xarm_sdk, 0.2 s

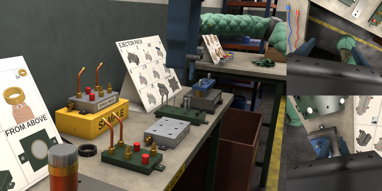R 606 -361 139, 0 -1 -100, 98 -17 0, 28. L 516 452 351, 0 0 -100, 0 -100 0, 110. Camera 465 835 403, 25 -93 -28, -96 -27 4
right.set_servo_cartesian([605.5, -361.0, 139.0, -179.8, 0.4, 79.9])
right.set_gripper_position(220)
left.set_servo_cartesian([515.6, 452.2, 350.8, -179.9, 0.1, 0.0])
left.set_gripper_position(850)

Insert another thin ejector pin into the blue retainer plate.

right.set_servo_cartesian([637.8, -315.8, 135.6, -180.0, 0.1, 80.0])
left.set_servo_cartesian([515.3, 452.2, 351.0, -180.0, 0.1, 0.0])
